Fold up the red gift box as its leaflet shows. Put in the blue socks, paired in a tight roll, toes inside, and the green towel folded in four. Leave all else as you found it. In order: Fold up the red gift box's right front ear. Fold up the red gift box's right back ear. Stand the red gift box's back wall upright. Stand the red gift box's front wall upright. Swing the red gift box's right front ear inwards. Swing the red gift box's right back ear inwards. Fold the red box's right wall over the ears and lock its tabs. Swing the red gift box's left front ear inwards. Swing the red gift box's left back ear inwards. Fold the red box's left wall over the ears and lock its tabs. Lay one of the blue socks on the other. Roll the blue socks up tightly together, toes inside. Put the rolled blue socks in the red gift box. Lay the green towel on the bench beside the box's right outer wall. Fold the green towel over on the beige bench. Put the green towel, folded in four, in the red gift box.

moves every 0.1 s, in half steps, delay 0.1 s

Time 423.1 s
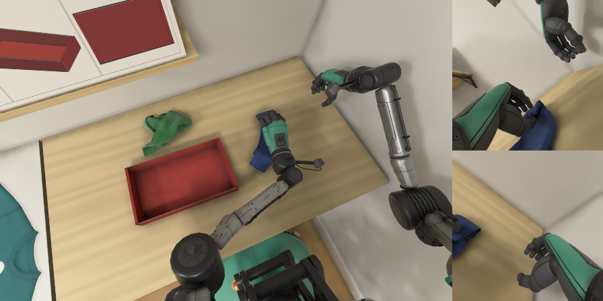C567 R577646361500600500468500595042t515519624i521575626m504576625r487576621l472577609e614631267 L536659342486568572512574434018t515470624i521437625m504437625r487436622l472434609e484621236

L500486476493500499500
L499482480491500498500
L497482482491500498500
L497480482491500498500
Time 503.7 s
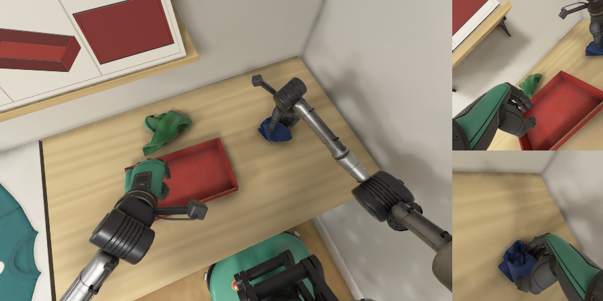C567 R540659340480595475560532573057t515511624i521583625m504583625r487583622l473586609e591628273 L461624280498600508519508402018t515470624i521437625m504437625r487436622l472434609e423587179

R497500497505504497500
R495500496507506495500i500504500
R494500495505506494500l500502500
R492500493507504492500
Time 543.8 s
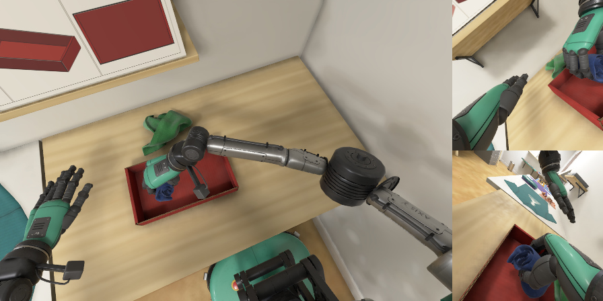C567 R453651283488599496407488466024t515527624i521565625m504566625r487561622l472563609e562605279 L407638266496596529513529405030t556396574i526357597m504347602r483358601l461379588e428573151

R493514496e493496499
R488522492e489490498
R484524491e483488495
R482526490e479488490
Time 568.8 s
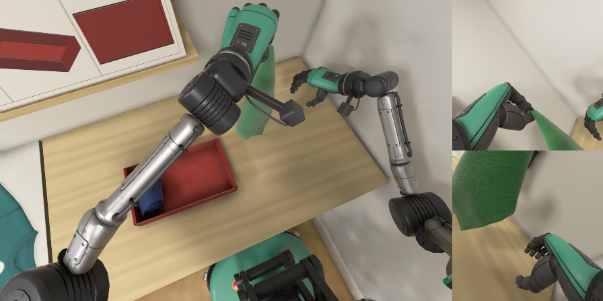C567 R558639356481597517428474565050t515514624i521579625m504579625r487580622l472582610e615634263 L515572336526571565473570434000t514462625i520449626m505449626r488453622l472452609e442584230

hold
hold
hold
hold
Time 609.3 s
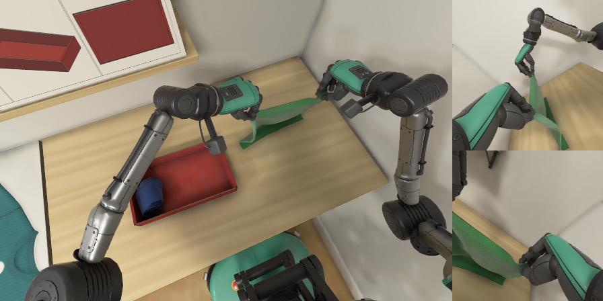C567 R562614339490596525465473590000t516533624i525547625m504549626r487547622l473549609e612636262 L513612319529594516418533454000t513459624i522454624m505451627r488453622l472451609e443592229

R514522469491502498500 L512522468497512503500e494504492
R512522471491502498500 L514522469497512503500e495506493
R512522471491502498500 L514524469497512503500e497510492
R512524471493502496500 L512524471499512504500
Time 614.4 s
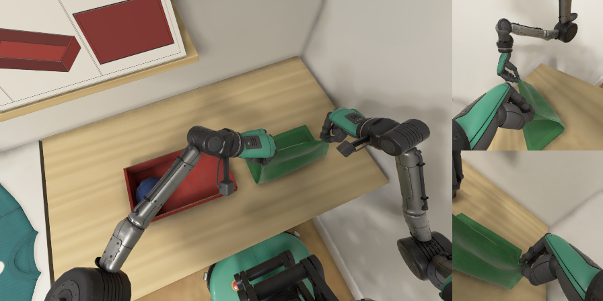C567 R571639322498600506467493594000t516533624i525546624m504548626r487547622l473549609e621642241 L523638301523597505405523479000t513459624i522454624m505451627r488453622l472451609e444601226

R491514532504498501500 L488514538500506503500
R491516529506498502500 L488518535500506503500
R492520525506498502500 L489522533500506503500
R493522523506498502500 L489526530502506501500
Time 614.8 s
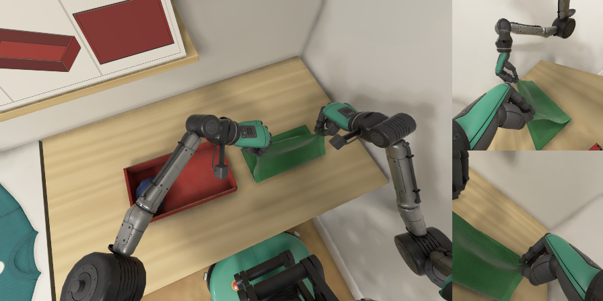C567 R569642329497600509466490593000t516533624i525546624m504548626r487547622l473549609e620642243 L520641308521598503404522483000t513459624i522454624m505451627r488453622l472451609e450602231

R493524523504498501500 L491528529502506501500
R494526522504498501500 L492530525500506503500
R494528519506498502500 L495532524500506503500
R497530516506498502500e493506486 L494534522499506504500
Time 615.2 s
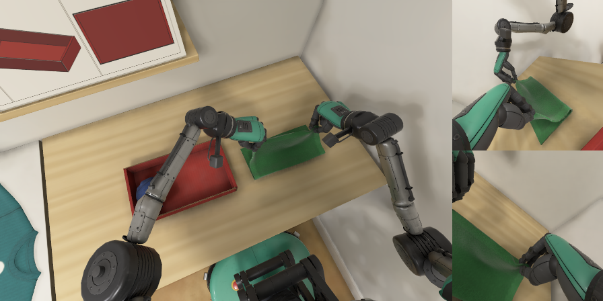C567 R568647334496599512465487593000t516533624i525547624m504548626r487547622l473549609e619642243 L518647314521598503403521487000t513459624i522454624m505451627r488453622l472451609e456603236

R497530513504496501500 L497536519499506504500
R498532511504496501500 L495536514500506506500
R498532509504496501500 L497538513502506504500
R499532504 L496536510500506503500
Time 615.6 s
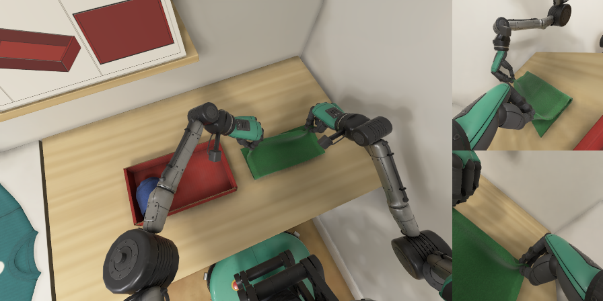C567 R567653337494599515463484591000t516533624i525547625m504548626r487547622l473549609e618643241 L517654318518598501402518492000t513459624i522454624m505451627r488453622l472451609e463604240

R499528502 L498532506
R500524500 L497526503500502500500
R500516500 L500518500502502501500
R500508500 L500510500
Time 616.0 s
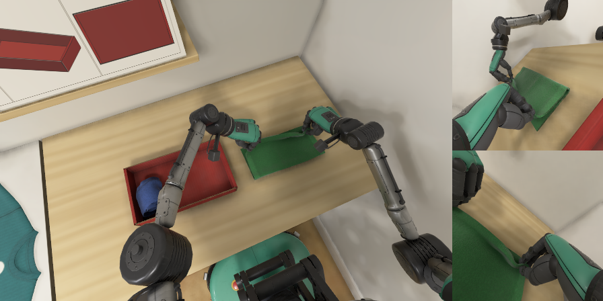C567 R567659338494598516462483591000t516533624i525547625m504548626r487547622l473549609e618644238 L517661320517598500402517494000t513459624i522454624m505451627r488453622l472451609e469605242

hold
hold
hold
hold
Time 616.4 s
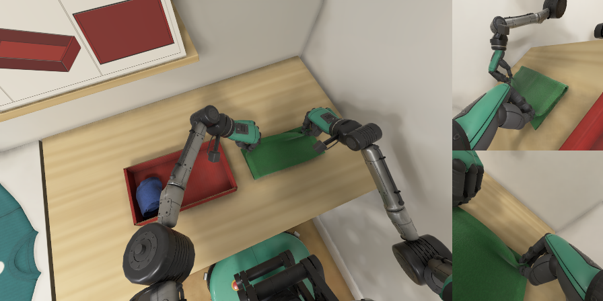C567 R567660338494598516462483591000t516533624i525547625m504548626r487547622l473549609e618644238 L517662320517599501402517495000t513459624i522454624m505451627r488453622l472451609e469605242

R499500502t501521492i495492496m500495496r500502500l499502500 L497498500t504480492i498507497m499506496r500498500l500498500
R498498506t500508497i497502500m499506499r499512501l498509501 L494498500t503495497i500495501m499493499r500492500l498489501
R496498507t499494500i497519501m500517500r500521501l499521501 L492496501498500499500t502513500i500480502m499485500r499476502l499478501
R496498507t500487501i499522501m500520500r499521500l501523500 L492496501t502521500i501477501m500476501r500477500l501478500
R498498506t500485501i499522500m501517500r501513499l502515499 L494496500t502522501i500478500m501481499r500483500
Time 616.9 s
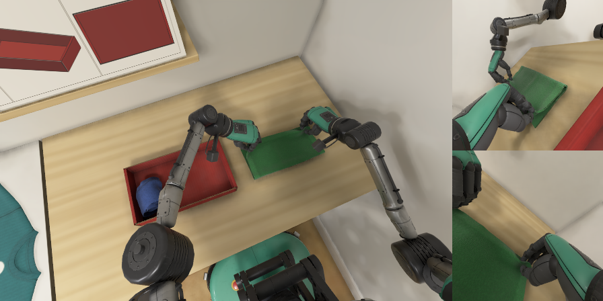C567 R566660339494598516462483591011t515532624i522557626m504560626r487562622l471564611e618644239 L515662320517599500402517495006t515463624i521444626m504440626r487438623l470435610e469605242

R498496506t500491500i499511499r501507499 L494498500t500511500i500484498m501489498r501494498l502493499
R498496506t500497500m500504500l500502499 L493496499t500503500i499495499m500498498r500498499
R498498506i499500500 L493496499m500502499l500499500
R498498506i500499500 L493496499
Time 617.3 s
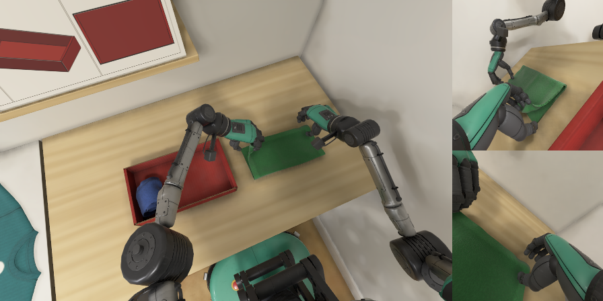C567 R565660341494598516462483591037t515521624i521573625m504572625r488573621l472574609e617644240 L514661320517598500402517495038t515479624i521426625m504425625r488427621l473425609e469605242

R496498507 L493498499
R496498507 L493496499m500502500
R496498507 L493496499
R495498512 L490498502502502501500i500499501m500502500
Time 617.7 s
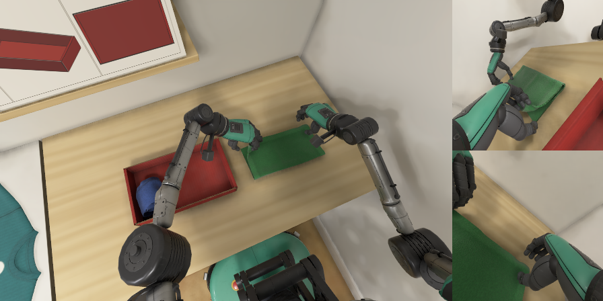C567 R565660342494598516462483591036t515521625i521572625m504573625r488573621l472575609e617643242 L513661320517598500402517495037t515479624i521428625m504427625r487427621l472425609e468604242

R493498517 L485502505500504503500
R489498525 L481502507499504504500i501500501m500502500
R488496529 L478500507500506506500
R485486529500504500500 L478490507500508506500
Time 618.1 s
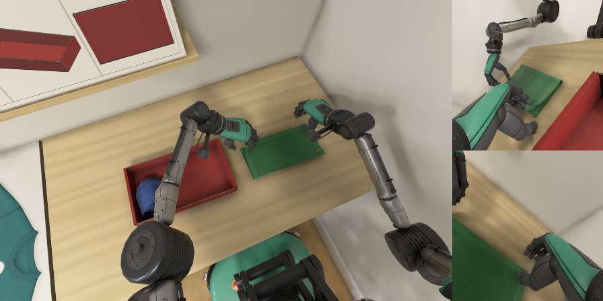C567 R563659346494598516462483591036t515521625i521572625m504573625r488573621l472575609e615643245 L509661321515599500401515497036t515479624i521427626m504428625r487427621l472425609e469603243

R485478524502508501500 L481482507500508503500
R486472509502510501500 L490476502500506500500
R489470498500512500500 L500474500500504500500
R491466486500512500500 L510474495i499500499m500499500e487488499
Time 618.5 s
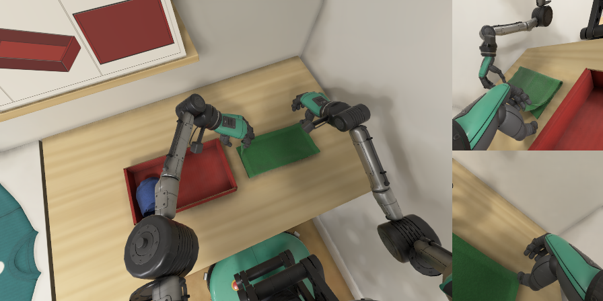C567 R560655350494598517467482593036t515521625i521572625m504573625r488573621l472575609e611642250 L506658322514599499401514502036t515479624i522428626m504429625r487427621l472425609e471600245

R492466482500512500500 L517476493500502500500e484490497
R495472482501510498500 L516482490
R496480483 L515488492
R498488487500502500500 L508494497
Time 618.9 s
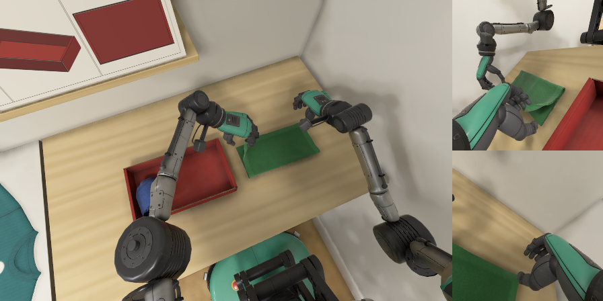C567 R559649347496598517474482595036t515521625i521572625m504573625r488573621l472575609e608642250 L509653320514599499401514503036t515479624i521427625m504428625r487427621l472425609e469598244

hold
R500500500 L500498500
hold
R498498499 Li500501501
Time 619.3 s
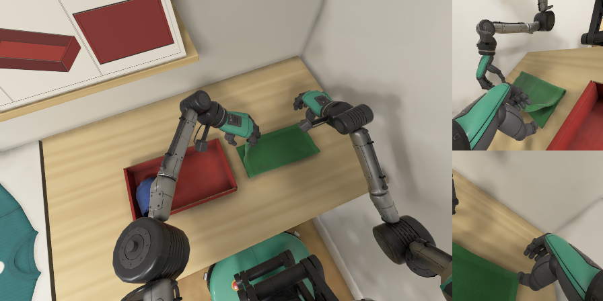C567 R559648346495598517475482595036t515521625i521572625m504573625r488573621l472575609e608643249 L510653320514599499401514503036t515479624i521427625m504428625r487427621l472425609e468599244

R494496489500504500500 L496502502500502503500
R484494478500508500500 L492504503
R474492466500512500500 L487506502500502506500m500499500
R469488460500514500500 L485508502501502508500
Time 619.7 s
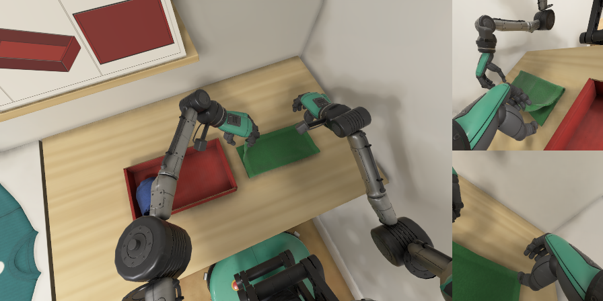C567 R557648343496598517478482596036t515521625i521572625m504573625r488573621l472575609e607643248 L509653321512599499401512504036t515479624i521428626m504428625r487427621l472425609e469598245

R466488454500516500500e485506490 L483508504499502510500i501500499
R467490455500516497500e497502497 L483506504499502510500
R466494457500516497500e494502498 L483504504502502510500
R466492457500516500500e492500501 L485504502502502510500
